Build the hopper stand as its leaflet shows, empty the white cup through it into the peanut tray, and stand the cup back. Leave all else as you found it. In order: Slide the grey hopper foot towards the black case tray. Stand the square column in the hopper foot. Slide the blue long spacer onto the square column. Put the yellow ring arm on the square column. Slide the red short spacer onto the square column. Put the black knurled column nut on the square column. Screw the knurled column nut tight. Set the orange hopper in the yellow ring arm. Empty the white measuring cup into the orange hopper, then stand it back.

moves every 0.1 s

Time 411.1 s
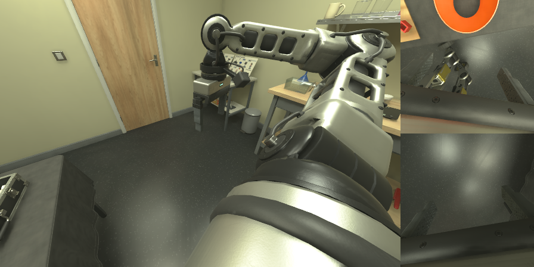C538 R507558340500600500439500421110e579514327 L404582214500600500480500598110e401533145

B500500554
B500500559
L500500499 B500500564
B500500568
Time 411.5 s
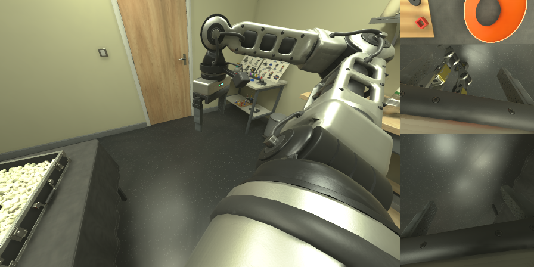C538 R507558340500600500439500421110e580514327 L404582214500600500480500598110e400533145

B500500571
B500500574
B500500577
B500500580
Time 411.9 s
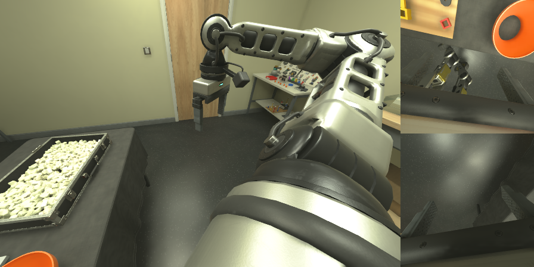C538 R507558340500600500439500421110e580514327 L404582214500600500480500598110e400533145

B500500582
R499500500 B500500584
B500500586
B500500587
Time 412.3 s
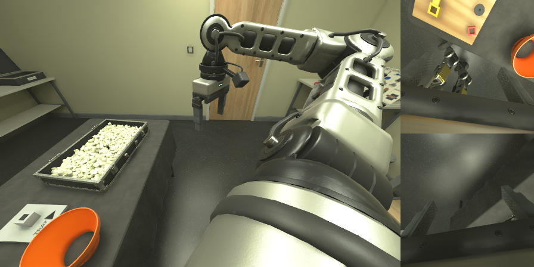C538 R507558340500600500439500421110e580514327 L404582214500600500480500598110e400533146

B500500587
B500500586
B500500586
B500500586
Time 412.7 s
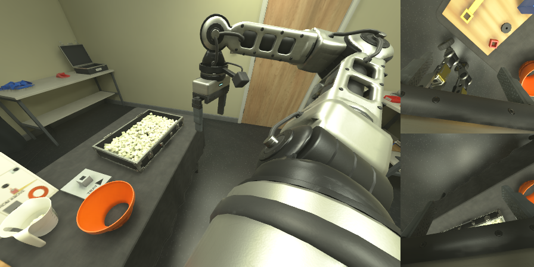C538 R507558340500600500439500421110e580514327 L404582214500600500480500598110e400533146

B500500585
B500500583
B500500581
B500500579
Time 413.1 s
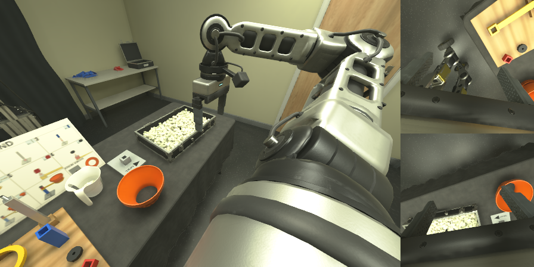C538 R507558340500600500439500421110e580514327 L404582214500600500480500598110e400533145

B500500576
B500500573
B500500569
B500500565
